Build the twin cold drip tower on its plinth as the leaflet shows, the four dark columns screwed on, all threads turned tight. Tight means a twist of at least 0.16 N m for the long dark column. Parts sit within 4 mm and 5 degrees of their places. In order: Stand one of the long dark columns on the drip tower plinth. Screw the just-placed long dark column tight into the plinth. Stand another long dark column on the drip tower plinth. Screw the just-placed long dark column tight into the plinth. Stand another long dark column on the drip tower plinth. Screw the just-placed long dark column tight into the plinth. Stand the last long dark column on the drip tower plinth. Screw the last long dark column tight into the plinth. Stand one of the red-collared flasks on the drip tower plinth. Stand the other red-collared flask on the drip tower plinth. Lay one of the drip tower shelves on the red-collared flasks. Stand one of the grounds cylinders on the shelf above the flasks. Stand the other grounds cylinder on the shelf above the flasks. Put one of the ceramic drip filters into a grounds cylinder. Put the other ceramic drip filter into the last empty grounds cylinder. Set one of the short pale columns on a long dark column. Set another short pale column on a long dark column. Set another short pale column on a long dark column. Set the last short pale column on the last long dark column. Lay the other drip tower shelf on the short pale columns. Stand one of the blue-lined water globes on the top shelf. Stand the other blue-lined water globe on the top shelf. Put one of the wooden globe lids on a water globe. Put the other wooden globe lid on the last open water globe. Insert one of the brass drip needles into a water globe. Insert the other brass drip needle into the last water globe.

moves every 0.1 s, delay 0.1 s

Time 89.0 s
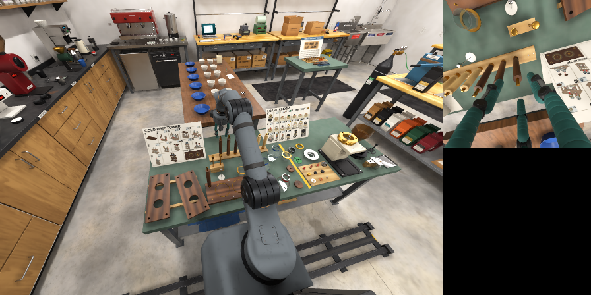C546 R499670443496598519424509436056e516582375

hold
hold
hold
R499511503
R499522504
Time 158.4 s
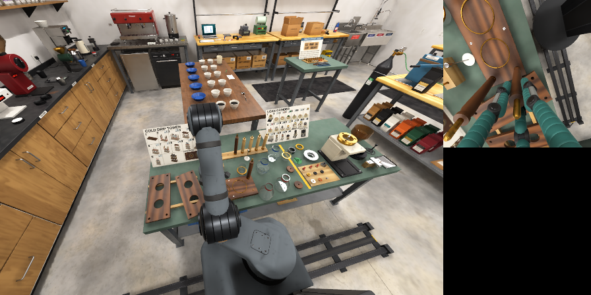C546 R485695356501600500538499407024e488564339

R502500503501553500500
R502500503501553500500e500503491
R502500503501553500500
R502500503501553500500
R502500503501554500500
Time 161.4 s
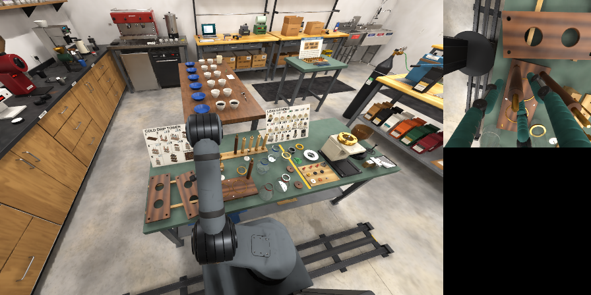C546 R485690356500600499406501535056e489564329

R501461500
R500457500500499500500
R501458503501496500500
R507465515502492499500
R514475530502489498500
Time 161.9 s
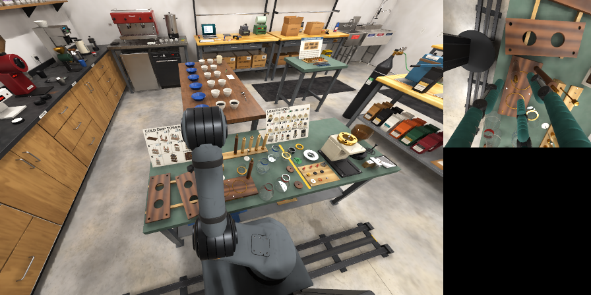C546 R487668360501600502404500529056e492552317

R519488542502488498500
R522497549502488499500
R523501550503488499500
R523501549504488499500
R523500548504487499500
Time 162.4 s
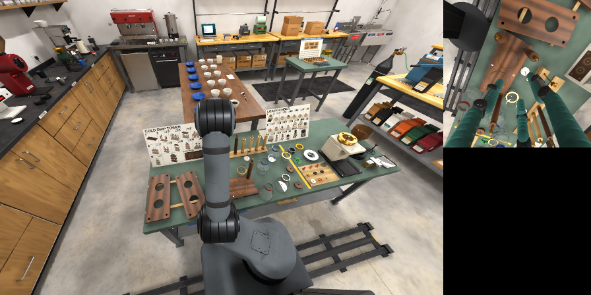C546 R497665381502600506400502508056e496555328

R523500549504487498500
R523500550504488498500
R523500549504488499500
R523500549504488499500e516517528
R523500549505488499500
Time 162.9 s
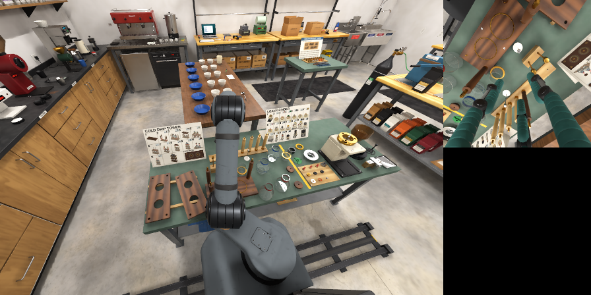C546 R511665411503599513402505483056e506564349

R522500549505487499500
R523500550505487499500
R523500551504488499500
R523501550504488499500
R520508546505488499500
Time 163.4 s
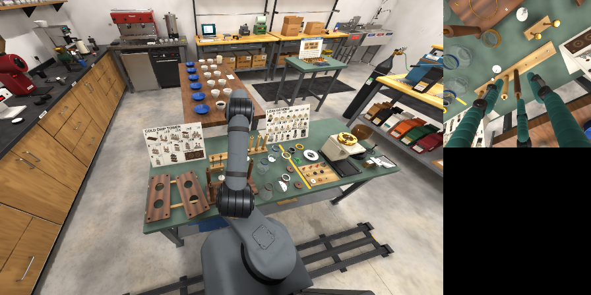C546 R523665438501598519409509460056e518576367

R516515539505489500500
R508518527504491500500
R503518515503494500500
R499512506
R499504502502499500500
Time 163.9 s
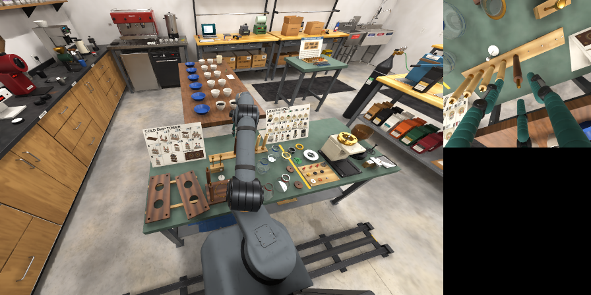C546 R528673450499597523415511449056e524587375

R499500500
hold
R500502501
R500511503
R500520506
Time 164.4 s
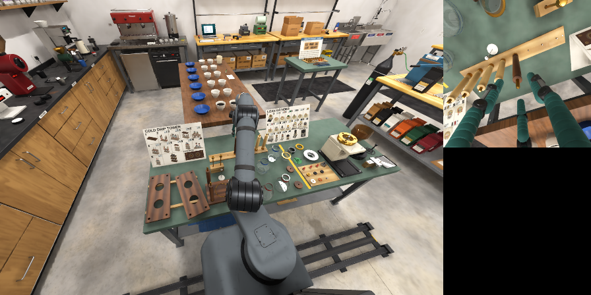C546 R528675451499597524415512448056e524588376

R500528509
R499532510
R500532509
R500531508
R500527507
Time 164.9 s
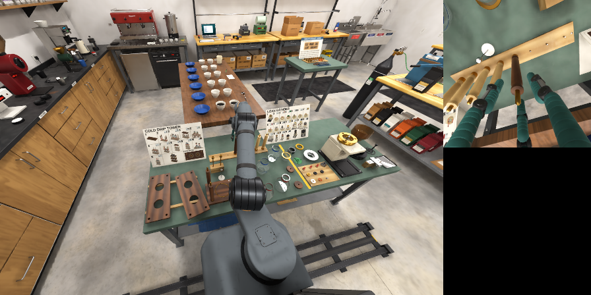C546 R528692455499597524415512448056e525602381

R499521506
R500511504
hold
hold
hold
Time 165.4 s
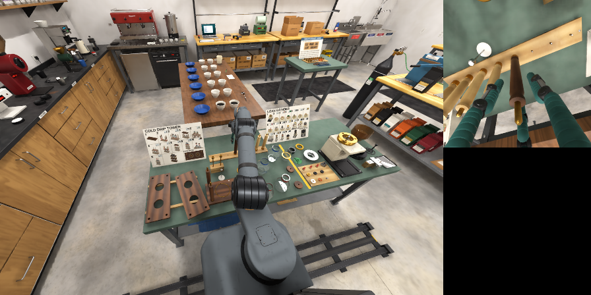C546 R527698457499597524415512448056e526607383

R500500500500500500460
R500500500500500500460
R500500500500500500460
R500500500500500500462
hold
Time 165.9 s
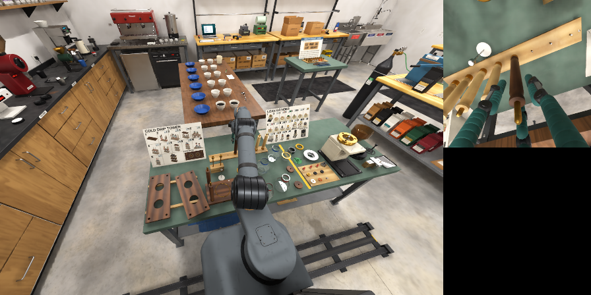C546 R527698457499597524415512448041e526607383

hold
hold
hold
hold
hold
R500492500
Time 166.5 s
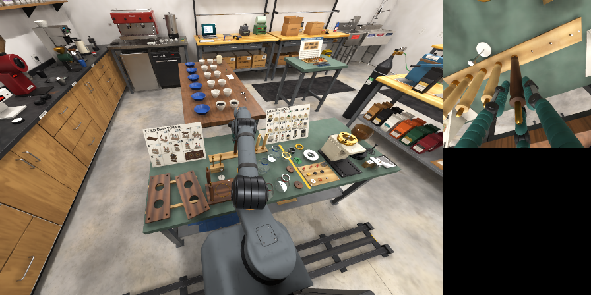C546 R527698457499597524415512448030e526607383

R500486500
R500488500
hold
hold
hold
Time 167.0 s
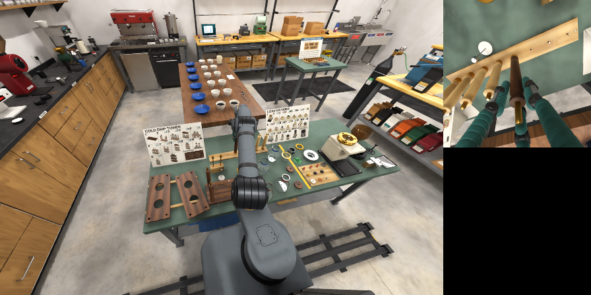C546 R527694457499597524415512448030e526605382

hold
hold
R500499500
R499497500
R499493500
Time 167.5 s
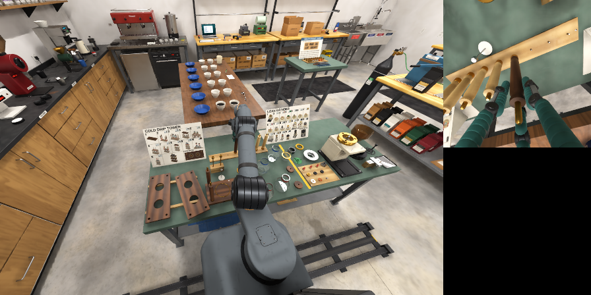C546 R527694457499597524415512448030e526604382

R499490500e504488501
R500488499e508482502
R501486497e508480500
R500485495e510479498
R499484492e512478495
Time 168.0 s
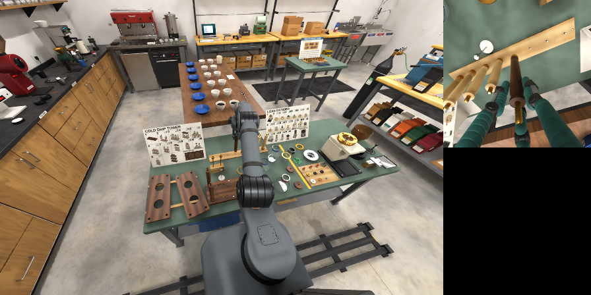C546 R527688456499597524415512448030e529595382

R500483489e512479493
R502484487e512480491
R502485485e512482490
R501488485e510484489
R501490486e507487491
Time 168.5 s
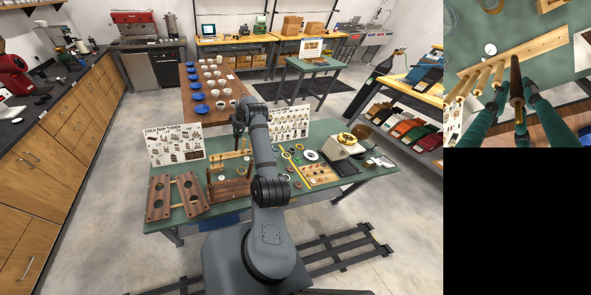C546 R528679450500597525415513448030e535584376

R501492489e506491493
R500495492e504495495
R500498496
hold
hold
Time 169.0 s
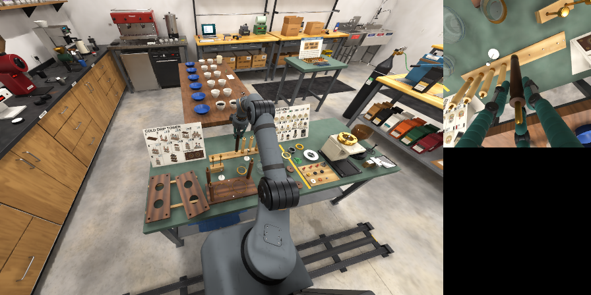C546 R528676445499597524415512448030e537581374

R500490495
R501482487
R502483472
R503490457
R503493450
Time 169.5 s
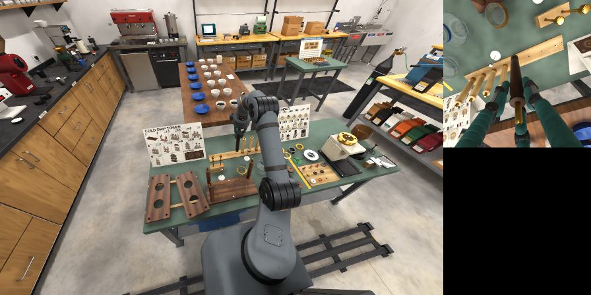C546 R528670437499597525415513448030e539569365

R503495447
R503496446
R504496446
R508499448
R513503449
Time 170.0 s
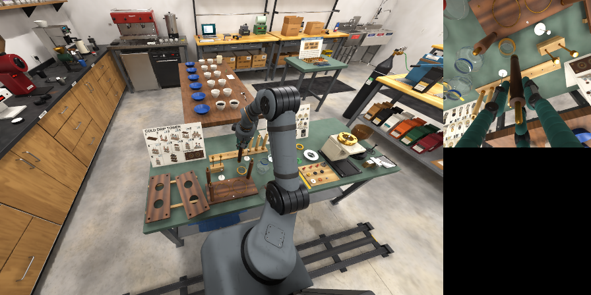C546 R531668408499597526415513449030e543555346

R519509452
R524514455
R528518459499500500500e520501487
R531521463e525506488
R531522465499500501500
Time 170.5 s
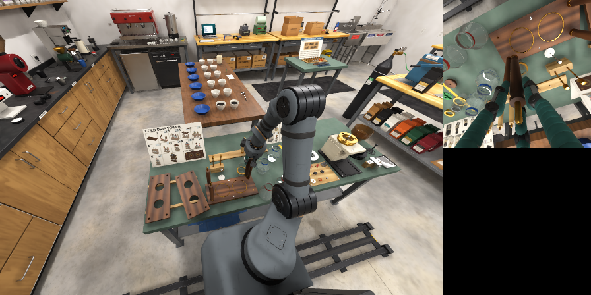C546 R544674384500597526415514448030e553552335

R527523468
R518523478
R508520488
R502512496
hold
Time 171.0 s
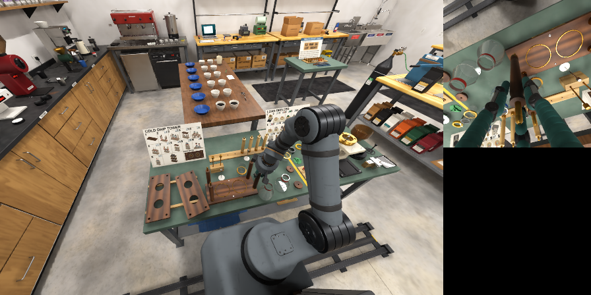C546 R554685373499597525415513449030e561560329

hold
hold
R499505501
R498511502
R498511501
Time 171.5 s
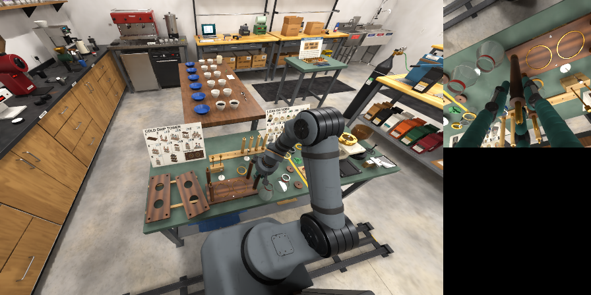C546 R554688373499597525415513448030e560564330

R499509500
R500507499
R500507500
R500507500
R500507500
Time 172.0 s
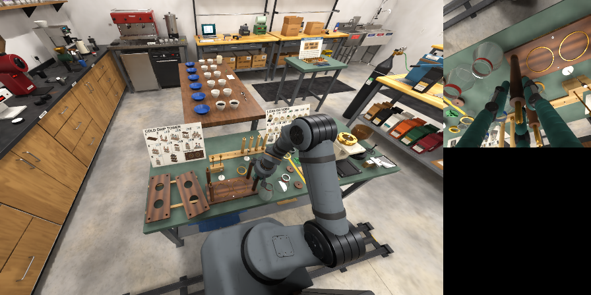C546 R553692373499597525415513449030e560567330

hold
hold
R500501500499500500500
hold
hold
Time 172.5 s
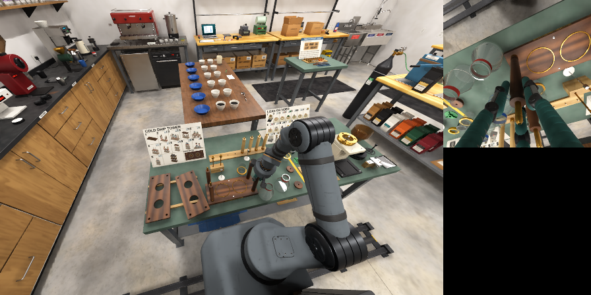C546 R553694373499597525415513448030e560569330

R500502499500500500512
hold
hold
R500500501
hold
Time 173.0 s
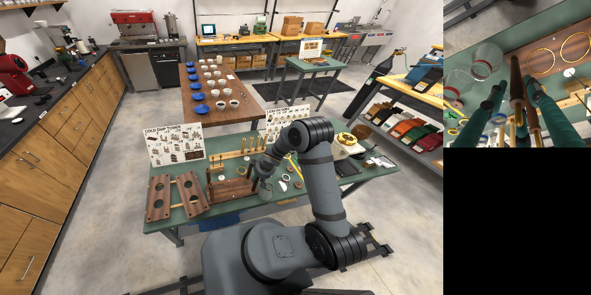C546 R553695373499597525415512448042e560569330

hold
R501499501
Re501502497
hold
hold
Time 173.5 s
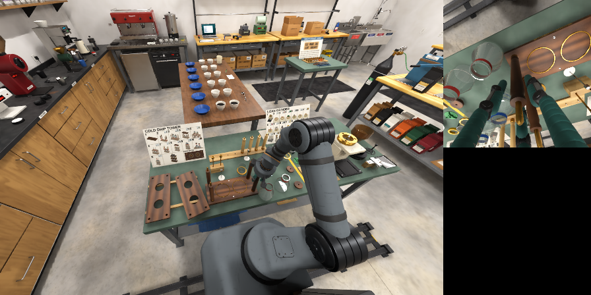C546 R553695373499597524415512449042e560569330

R500500500496500500500e500496511
R501500500492500500500
R501501500490500499500
R500500500489500498500
R499499498489500499500
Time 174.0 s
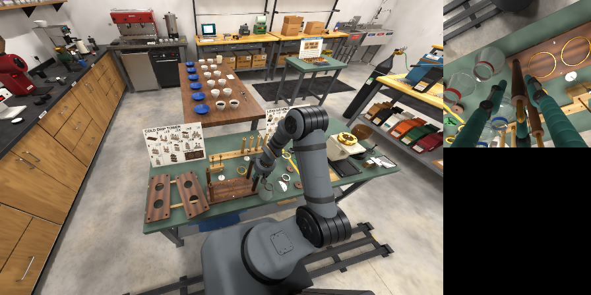C547 R553694372500599511415505447042e558566342

R499499498489500499500
R500499499492500499500
hold
hold
hold
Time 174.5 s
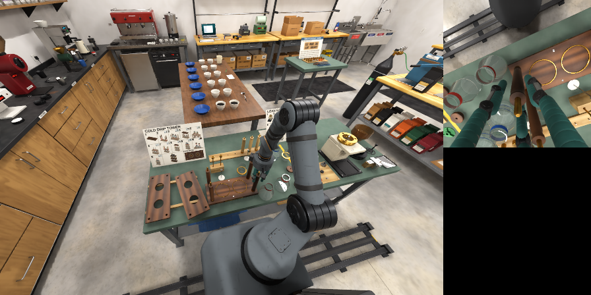C546 R553694372500600499415500447042e557566348

R500500500500495500496
R500500501500487500500
R500500501500472500500
R500500500500457500500
R500500499500450500500
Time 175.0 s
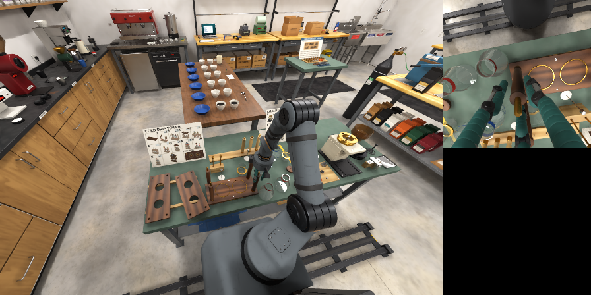C546 R553694372500600499443500418038e557566348

R500500500500448500500
R500500500500448500500
R500500500500448500500
R500500500500448500500
R500500500500448500500
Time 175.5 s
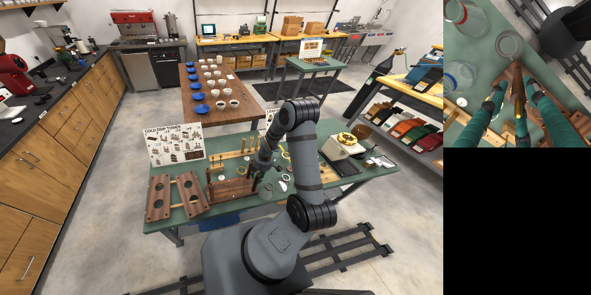C546 R553694372500600500538500408038e557566348

R500501500500449499500
R501500500500449499500
R500500500500448500500
R500500500500452500500
R500500500500470500500
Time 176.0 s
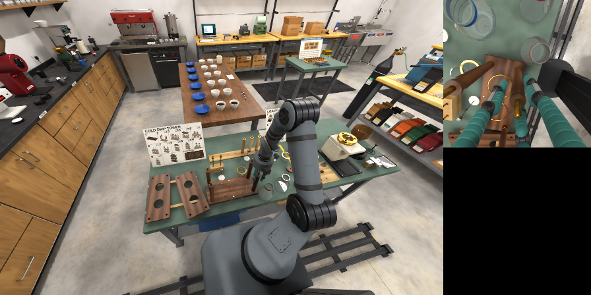C546 R553694372500600500598500478038e557566348

R500500500
R500500500500499500500e502501495
Re501501497
hold
hold
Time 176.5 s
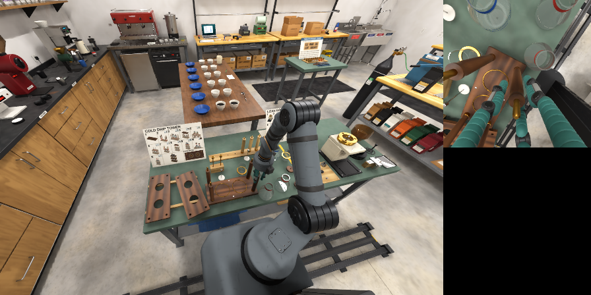C546 R553694372500600500599500488038e558566348

hold
hold
R501500500500505500477
R500500500500513500500
R500500500500529500500
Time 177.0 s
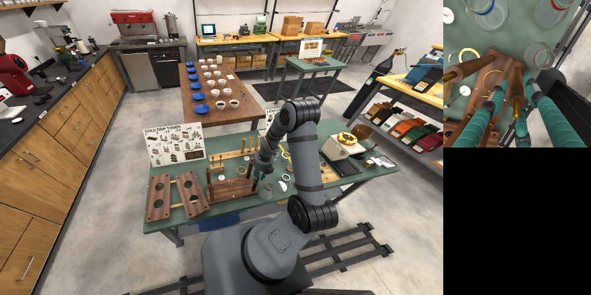C546 R553694372500600500598500478032e558566348

R500500500500545500500
R500500502501552500500
R501500501501555500500
R501500501500554500500
R501500501500554500500e501501498
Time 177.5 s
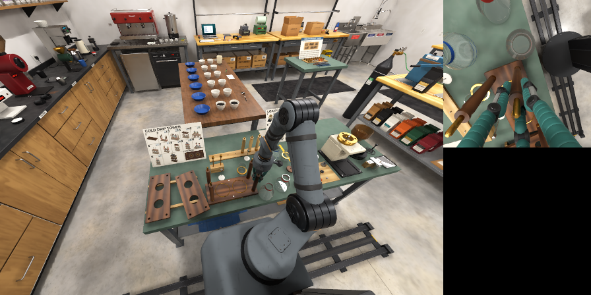C546 R553694372501600500540500408025e557566348

R501500501500555500500
R501500501501554501500
R501500501501554501500
R501500501500554500500
R501500501500555500500
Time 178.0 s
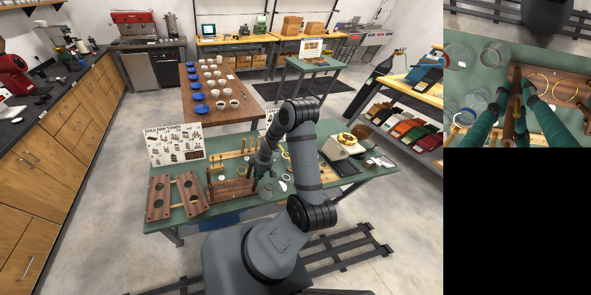C546 R553694372500600500450500413025e557566348

R501500501500554500500
R501500501501554500500
R501500501501554500500
R501500501501554500500
R501500501501554500500e502500497
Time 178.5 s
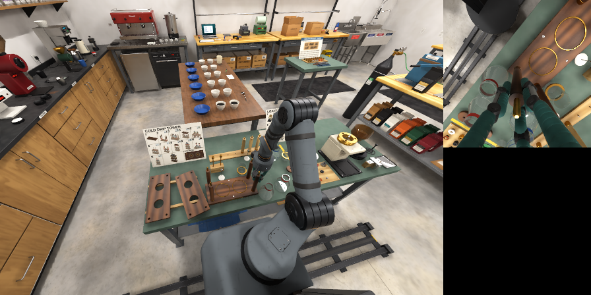C546 R553694372500600499400500508024e557566350

R501500501501554500500
R501500501501554501500
R501500501500554500500
R501500501500554500500
R501500501501554500500
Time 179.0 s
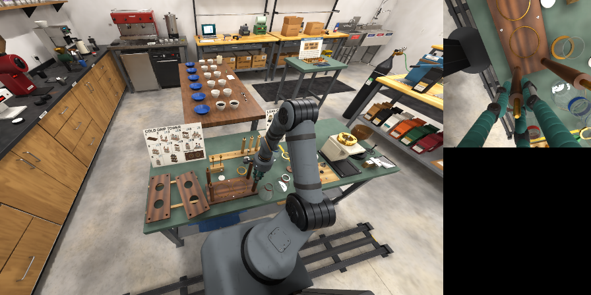C546 R553695372499600499456500590024e558566350

R501500501501554500500
R501500501500555500500
R501500501500554500500
R501500501500554500500
R501500501500554500500
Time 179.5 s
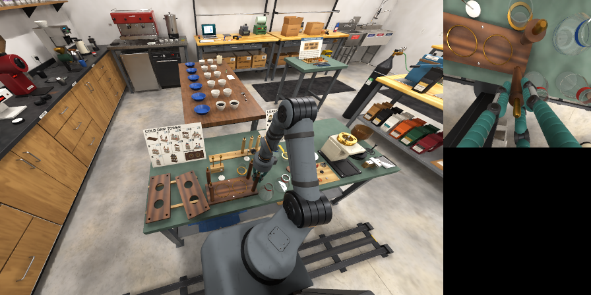C546 R553695372499600500555500584025e557565351

R501500501500553500500e499500501
R501500501500550500500
R501500501500531500500
R501500501500511500500
hold
